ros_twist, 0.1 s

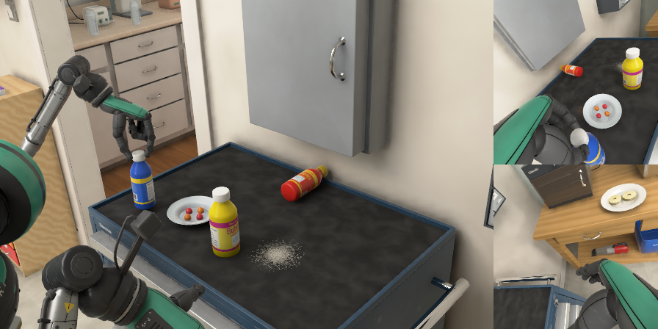R 471 -72 131, 46 68 -57, 56 -72 -41, 96, tips 15 -12 123, 21 106 124, 4 106 125, -13 107 122, -28 104 102. L 262 449 147, 6 -25 -97, -97 -24 0, 13, tips 16 -26 124, 16 -64 125, 7 -45 63, -10 -43 56, -22 -42 51. Camera 548 -636 663, -4 89 -46, 100 1 -7

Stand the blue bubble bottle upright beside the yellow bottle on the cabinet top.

right_twist: {linear: {x: 0.000, y: 0.000, z: 0.000}, angular: {x: 0.00, y: 0.00, z: 0.00}}
right_gripper: {position: 0.096}
right_thumb: {thumb_x: 0.000, thumb_y: 0.000, thumb_z: 0.000}
right_index: {index_x: 0.000, index_y: 0.000, index_z: 0.000}
right_middle: {middle_x: 0.000, middle_y: 0.000, middle_z: 0.000}
right_ring: {ring_x: 0.000, ring_y: 0.000, ring_z: 0.000}
right_little: {little_x: 0.000, little_y: 0.000, little_z: 0.000}
left_twist: {linear: {x: 0.113, y: -0.014, z: 0.115}, angular: {x: 0.00, y: 0.00, z: 0.00}}
left_gripper: {position: 0.000}
left_thumb: {thumb_x: 0.000, thumb_y: 0.000, thumb_z: 0.000}
left_index: {index_x: 0.000, index_y: 0.000, index_z: 0.000}
left_middle: {middle_x: 0.000, middle_y: 0.000, middle_z: 0.000}
left_ring: {ring_x: 0.000, ring_y: 0.000, ring_z: 0.000}
left_little: {little_x: 0.000, little_y: 0.000, little_z: 0.000}
